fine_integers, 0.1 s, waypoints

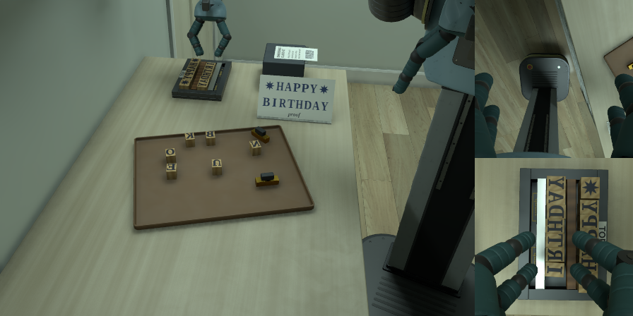R 7 -694 80, 39 15 -91, 37 -93 1, 34, tips 19 -25 131, 19 25 131, -19 25 131, -19 -25 131. L 403 -80 327, 0 0 -100, 0 -100 0, 112, tips 19 66 131, 19 -66 131, -19 -66 131, -19 66 131. Base. Camera 1010 -82 629, -70 -37 -61, -47 88 1
686,-69382,8048,-29451,-5686,-6399,3396,1865,-2503,13097,1857,2513,13134,-1857,2477,13067,-1857,-2514,13107,40338,-7995,32651,-31391,-3,20,11170,1856,6611,13104,1857,-6607,13105,-1857,-6607,13104,-1857,6614,13101,0,0,0

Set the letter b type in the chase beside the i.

9354,-63394,10227,-25586,-13397,-5588,3426,1866,-2492,13092,1857,2473,13128,-1857,2452,13071,-1857,-2450,13049,40381,-7983,32632,-31406,-3,13,11170,1856,6611,13104,1857,-6607,13105,-1857,-6607,13104,-1857,6614,13101,5,-69,9
